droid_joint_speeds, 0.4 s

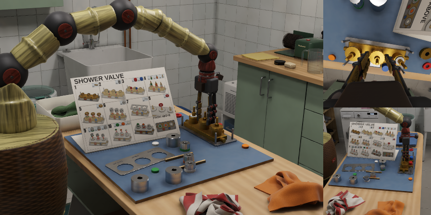R joints -4 54 17 49 0 59 166, 820 51 88, 0 0 -100, -31 95 0, 50. Torso joints 329. Base. Camera -146 -1507 755, 42 85 -32, 90 -44 1

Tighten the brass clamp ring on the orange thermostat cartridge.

[-0.01, 0.00, 0.00, 0.00, -0.02, -0.01, -0.40, 0.50, 0.000, 0.000, 0.000, 0.000]
